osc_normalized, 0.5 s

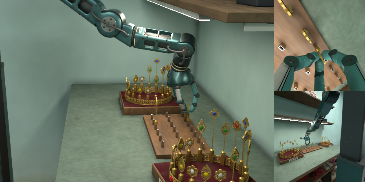R 618 -97 81, 24 -14 -96, 46 -85 24, 5, tips 0 -8 153, 12 7 153, -9 5 153. Base. Camera 305 -1393 534, 10 95 -28, 100 -9 1

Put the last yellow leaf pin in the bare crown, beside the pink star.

[-0.021, 0.017, 0.141, -0.006, -0.031, -0.027, 1.00, 0.000, 0.082, -0.045, -0.096, -0.057, -0.059, 0.091, -0.054, -0.062, 0.000, 0.000, 0.000]
